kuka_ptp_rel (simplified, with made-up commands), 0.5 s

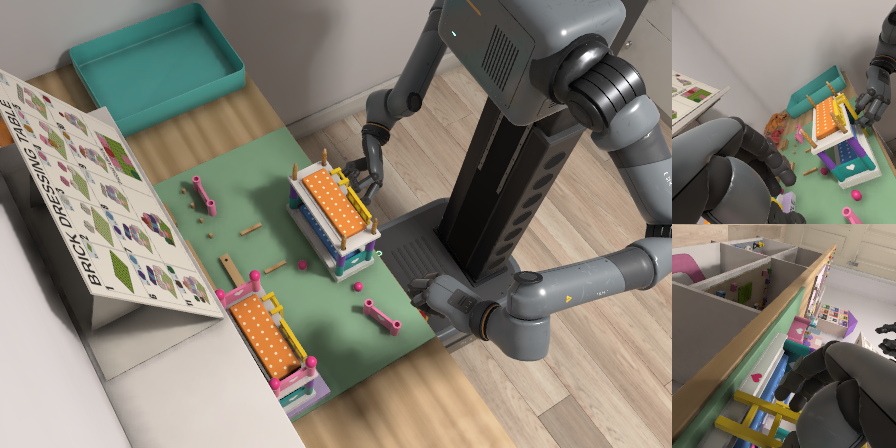R joints -35 25 -39 119 44 -8 -124, 353 -56 71, 91 4 -41, -5 100 -2, 46, tips 17 16 124, 26 78 125, 6 78 125, -13 40 66. L joints -23 51 19 122 106 -73 -63, 395 308 246, 13 -32 -94, -35 87 -34, 25, tips 16 -26 124, 25 -67 124, 6 -68 124, -13 -40 67. Torso joints 767. Base. Camera 860 646 1415, -29 -41 -86, -87 49 6

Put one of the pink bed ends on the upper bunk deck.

R: PTP_REL {A1 -10.58, A2 -0.86, A3 8.34, A4 13.29, A5 0.77, A6 -15.28, A7 5.36}
L: PTP_REL {A1 13.93, A2 3.76, A3 -12.81, A4 -7.44, A5 0.82, A6 -9.96, A7 -8.48}
L: GRIP(30.0)
L: SET_thumb({thumb_x 0.5, thumb_y 1.4, thumb_z -0.5})
L: SET_index({index_x 0.1, index_y -1.5, index_z 0.0})
L: SET_middle({middle_x 0.0, middle_y -1.5, middle_z 0.0})
